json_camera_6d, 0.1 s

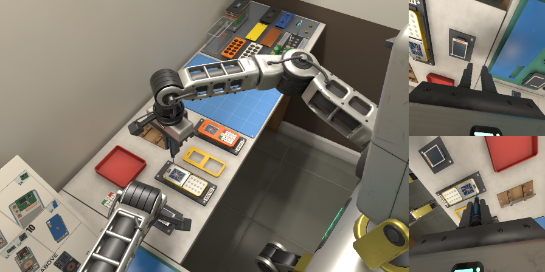R -84 29 793, -3 61 79, -74 -54 39, 16. L -138 209 716, -13 45 88, -47 75 -46, 20. Base. Camera 759, 3 -61 -79
{"right": {"position": [-0.084, 0.029, 0.793], "rotation": [-0.667, 0.575, -0.474, -0.744, -0.541, 0.391], "gripper": 0.016}, "left": {"position": [-0.138, 0.209, 0.716], "rotation": [0.871, 0.478, -0.114, -0.473, 0.751, -0.460], "gripper": 0.020}, "base": [0.000, 0.000, 0.000]}

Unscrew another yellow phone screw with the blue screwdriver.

{"right": {"position": [-0.083, 0.028, 0.794], "rotation": [-0.950, 0.227, -0.216, -0.311, -0.757, 0.574], "gripper": 0.000}, "left": {"position": [-0.138, 0.209, 0.715], "rotation": [0.871, 0.478, -0.114, -0.473, 0.751, -0.460], "gripper": 0.020}, "base": [0.000, 0.000, 0.000]}
